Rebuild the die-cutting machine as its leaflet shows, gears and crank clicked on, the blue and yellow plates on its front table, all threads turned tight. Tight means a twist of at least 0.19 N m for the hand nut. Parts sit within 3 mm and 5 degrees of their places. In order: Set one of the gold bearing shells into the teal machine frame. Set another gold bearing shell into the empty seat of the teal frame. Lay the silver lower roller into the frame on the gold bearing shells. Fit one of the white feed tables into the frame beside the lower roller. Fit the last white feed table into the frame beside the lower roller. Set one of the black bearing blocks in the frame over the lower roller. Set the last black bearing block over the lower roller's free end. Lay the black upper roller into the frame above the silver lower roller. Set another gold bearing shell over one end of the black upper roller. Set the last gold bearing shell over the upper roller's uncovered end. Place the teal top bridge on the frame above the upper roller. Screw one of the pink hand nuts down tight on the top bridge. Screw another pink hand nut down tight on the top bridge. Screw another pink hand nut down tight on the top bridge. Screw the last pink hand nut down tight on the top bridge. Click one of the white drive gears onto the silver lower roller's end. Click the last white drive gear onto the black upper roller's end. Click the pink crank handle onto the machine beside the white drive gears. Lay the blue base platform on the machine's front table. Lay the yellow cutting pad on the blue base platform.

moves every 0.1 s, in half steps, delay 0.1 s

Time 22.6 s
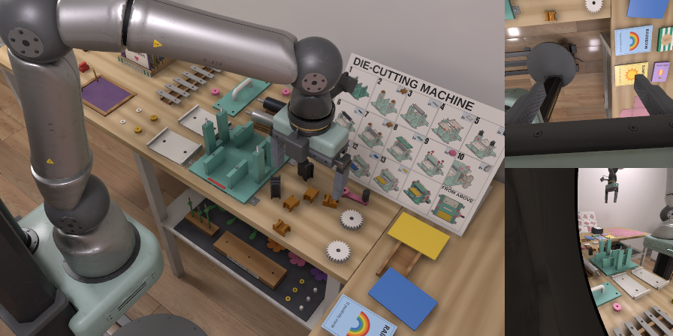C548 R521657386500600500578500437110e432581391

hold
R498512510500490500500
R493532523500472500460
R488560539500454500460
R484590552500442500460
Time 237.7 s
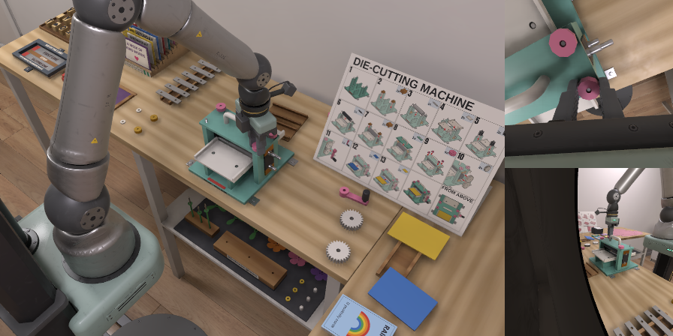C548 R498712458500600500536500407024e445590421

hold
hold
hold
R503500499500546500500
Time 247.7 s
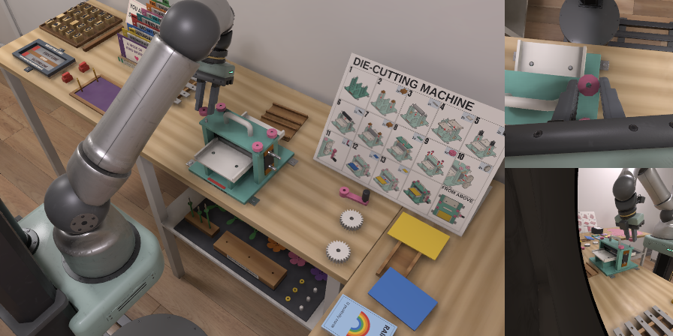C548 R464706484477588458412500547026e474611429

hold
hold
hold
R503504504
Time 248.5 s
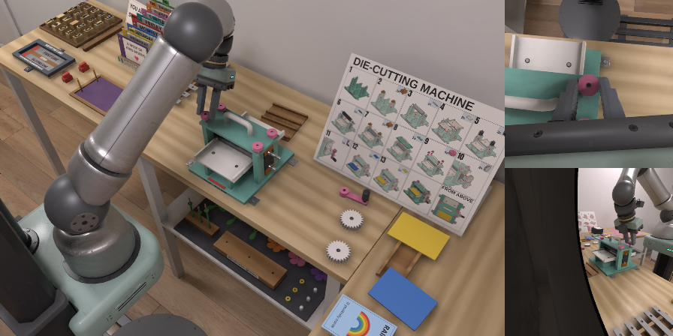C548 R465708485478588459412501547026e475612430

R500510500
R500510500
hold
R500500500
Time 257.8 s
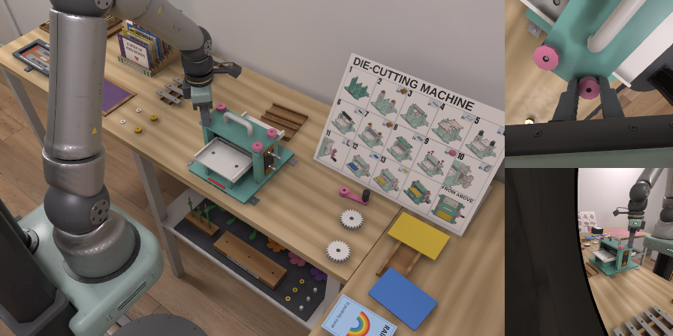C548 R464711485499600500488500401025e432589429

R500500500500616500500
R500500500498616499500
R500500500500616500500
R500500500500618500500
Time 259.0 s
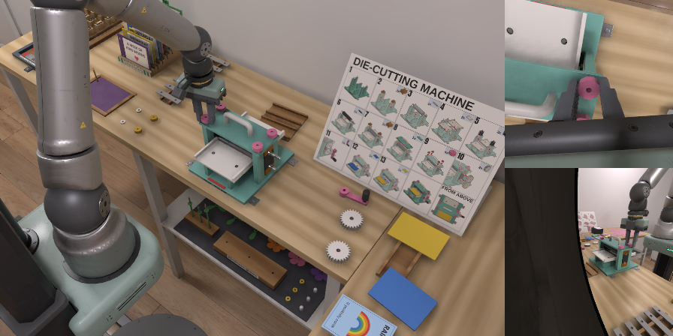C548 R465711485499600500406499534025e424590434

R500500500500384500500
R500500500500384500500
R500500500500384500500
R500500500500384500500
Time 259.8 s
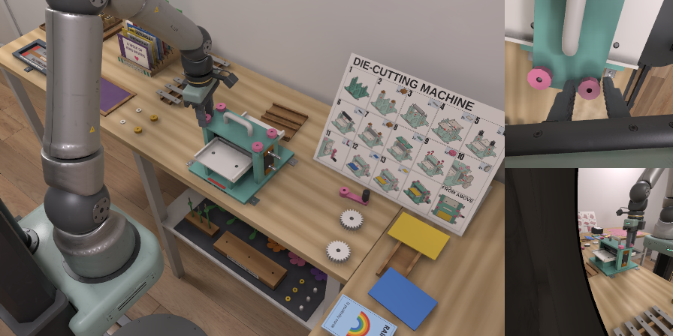C548 R465711485500600500486500401034e433589429

R500500500500384500500
R500500500500384500500
R500500500499384502500
R500502500499384502500
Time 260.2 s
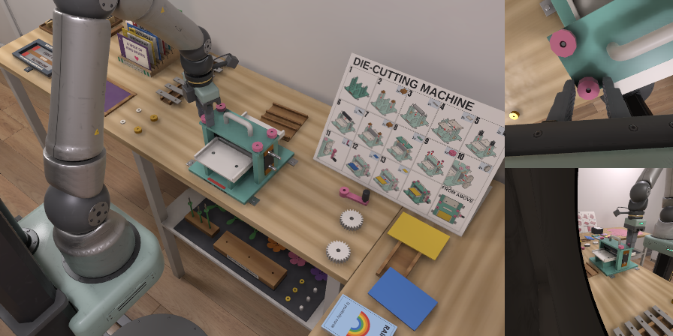C548 R465711485500600500569500427034e438589426

R502502501500384500500
R500500500500384500500
R500500500500384500500
R500500500500384500500e529504485
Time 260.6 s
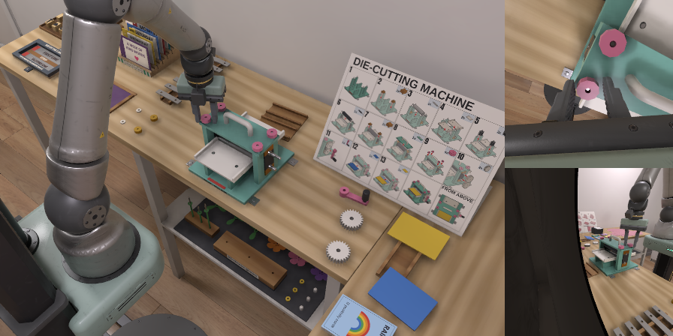C548 R465711485500600499600500508034e443590424

R500500500500384500500
R502500501500384500500
R499500502500384500500
R500500500500384500500
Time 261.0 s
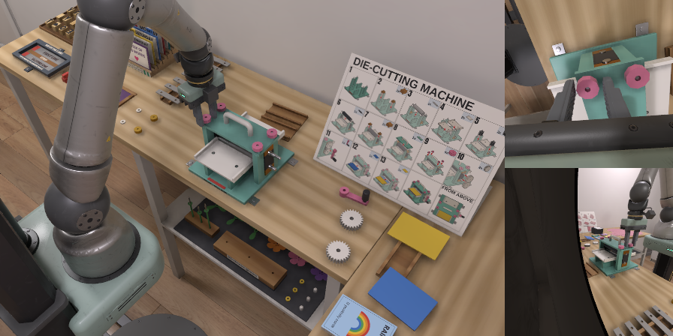C548 R465711485501600500556500583034e449591421

R500500500500384500500
R500502500500400500488
R500500500500482500500
R500500500502570501500
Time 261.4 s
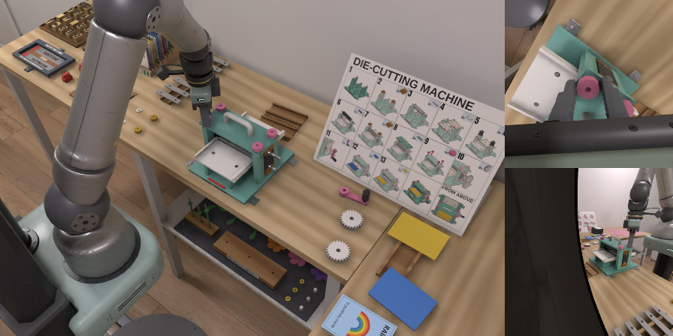C548 R465711485501600500485500599026e453592419

R500500500502610501500
R500500500500618500494
R499500502500618500500
R501500503500616500500
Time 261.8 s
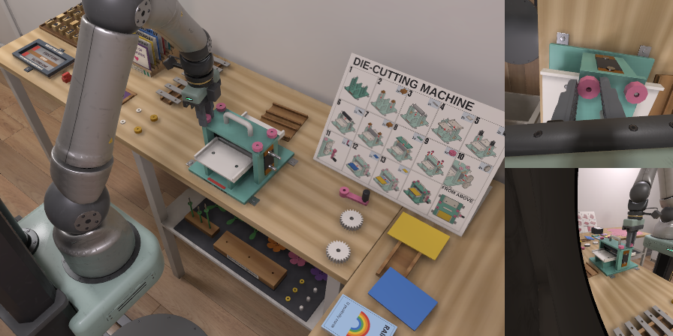C548 R465711485500600500562500579026e447590422

R501500503500616500500
R501500503500618500500
R501500503500618500500
R501500503500616500500
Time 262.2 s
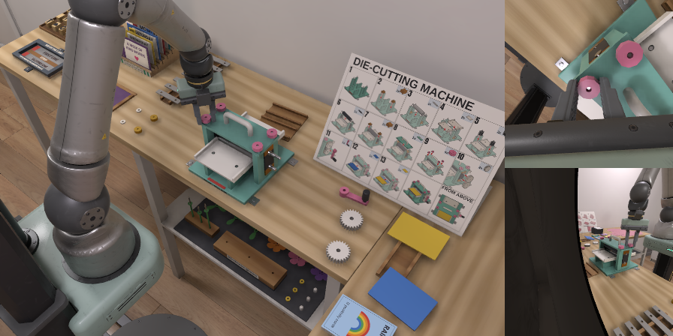C548 R465711485500600500600500501026e441589425

R501500503500616500500
R504500502500616500500
R504500502500616500500
R504500502500618500500
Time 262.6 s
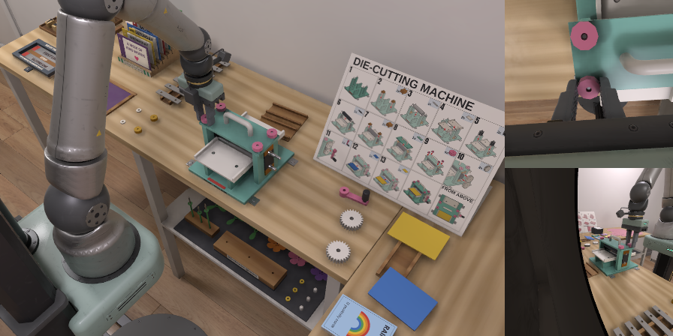C548 R464711485499600499564500423026e436589427

R504500502501618498500
R504500502501616498500
R503500499500616500500
R503500499500618500500
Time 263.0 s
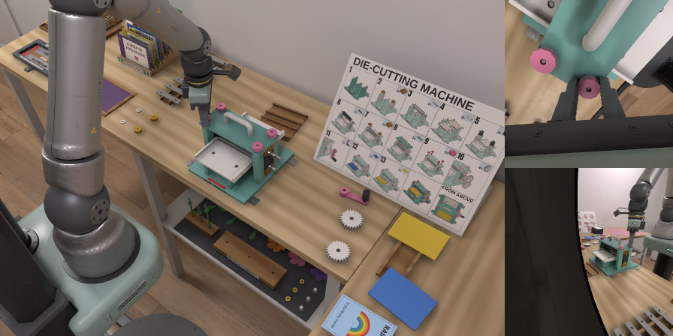C548 R464711485499600500479500402026e432589430

R503498499498616499500
R503498499498616499500
R503498499500618500500e485502508
R503498499500618500500
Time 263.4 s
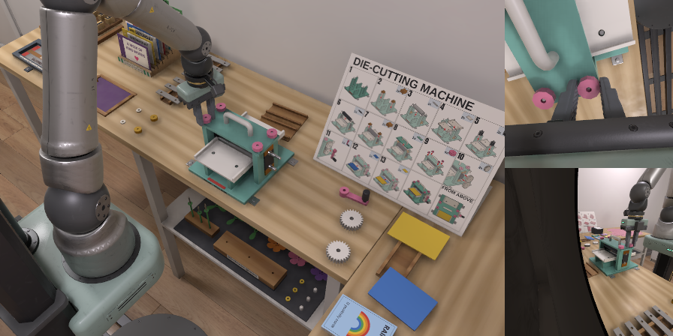C548 R464711485500600500411500455026e427589432

R501498498500616500500
R501498498498608499500
R501498498500566500500
R501498498500524500500
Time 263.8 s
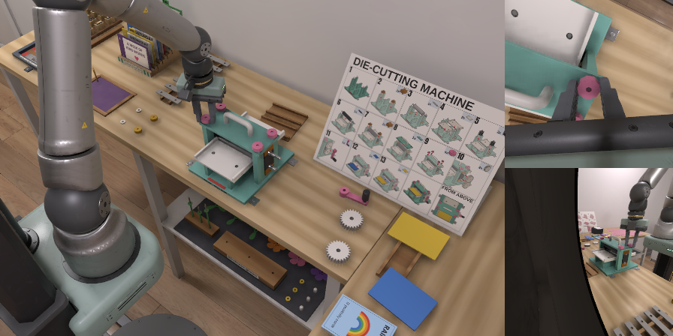C548 R465712485500600500406500535026e423590434

hold
hold
R501498498500450500510
R499498497500400500507
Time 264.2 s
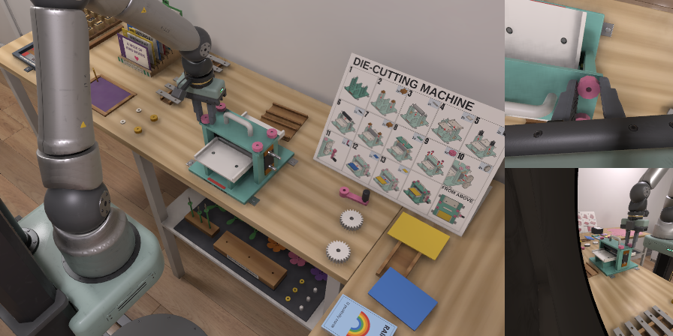C548 R465712485500600501406500534031e424590434

R498500499500384500500
R499500502498382499500
R500500500498384499500
R500500500499384502500
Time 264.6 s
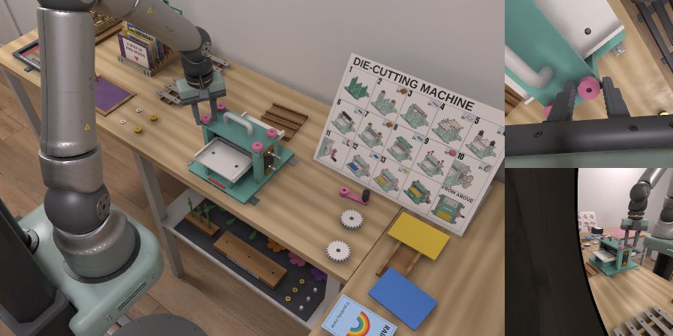C548 R465711485500600500414500449033e429589431

R500500500499384502500
R500500500500384500500
R500500500502384501500
R501502498500384500500
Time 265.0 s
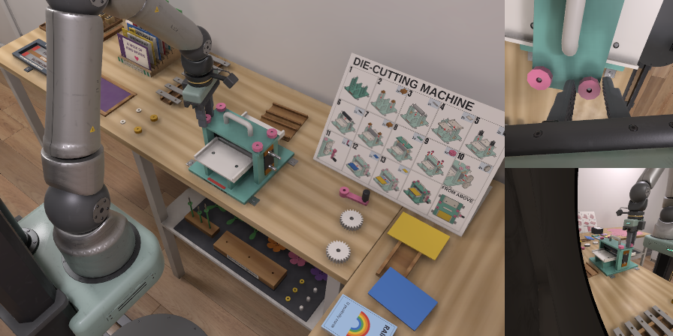C548 R464711485500600500486500401033e433589429

R501502498500384500500
R500500500500384500500
R502500501500384500500
R500500500500384500500
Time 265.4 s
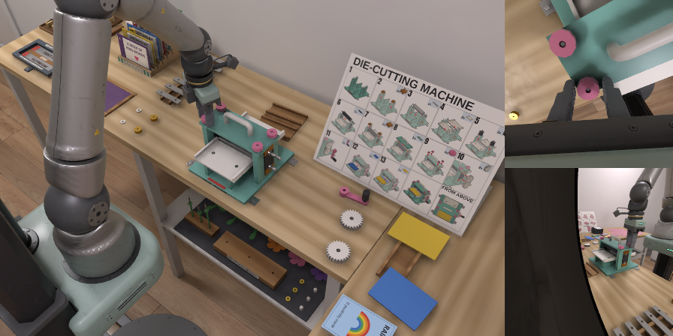C548 R465711485500600500569500427033e438589426

R500500500500384500500
R500500500500384500500
R500500500500384500500
R500500500500384500500
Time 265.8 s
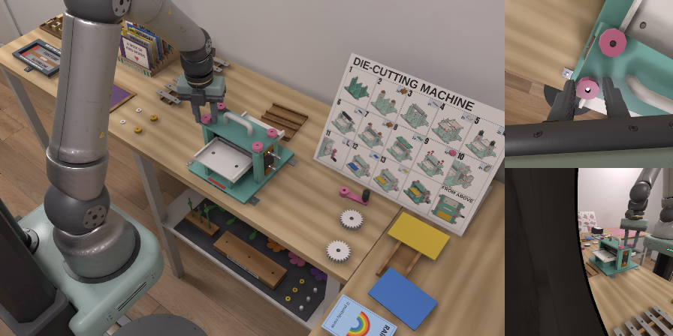C548 R465712485500600500600500508033e443590424

R500500500500384500500e531506486
R501500503500384500500
R502500501500384500500
R500502500500382500500
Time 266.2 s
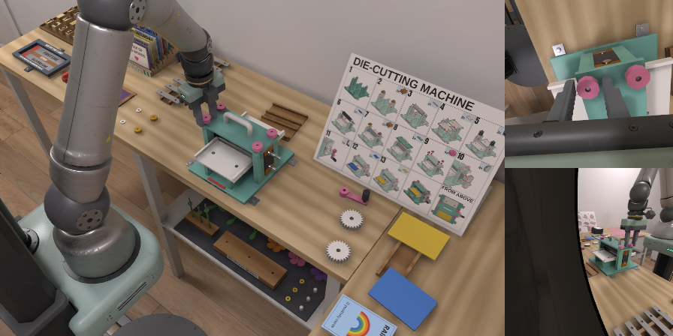C548 R465712485500600500556500583033e449591421

R498502499500382500500
R498500499500402500488
R500500500500484500500
R500500500500572500500
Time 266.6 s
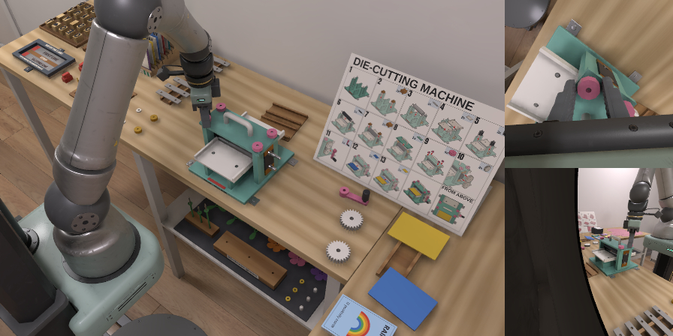C548 R465712485500600500485500599025e454592419

R500500500500610500500
R502500501500616500500
R502500501500618500500
R502500501500616500500
